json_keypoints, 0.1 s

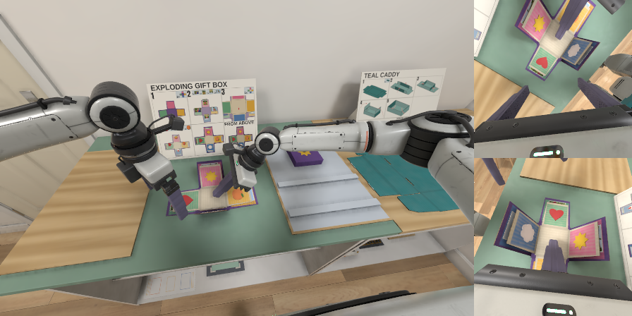R 467 -3 29, 3 57 -82, 100 -4 1, 0. L 411 129 124, 0 0 -100, -76 -65 0, 128. Base. Head -10 45. Camera 150 -14 507, 70 -12 -71, -17 -98 0
{"right": {"points": [463.1, -71.6, 127.8, 456.6, -2.7, 29.3, 476.6, -3.4, 29.5]}, "left": {"points": [411.5, 128.3, 244.5, 354.9, 80.7, 124.5, 467.4, 176.9, 124.5]}, "base": [0.0, 0.0, 0.000], "head": [-0.175, 0.786]}

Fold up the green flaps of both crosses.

{"right": {"points": [463.5, -71.6, 127.6, 456.8, -2.6, 29.2, 476.8, -3.3, 29.4]}, "left": {"points": [436.7, 142.6, 243.3, 368.2, 115.2, 123.1, 504.9, 171.9, 123.4]}}
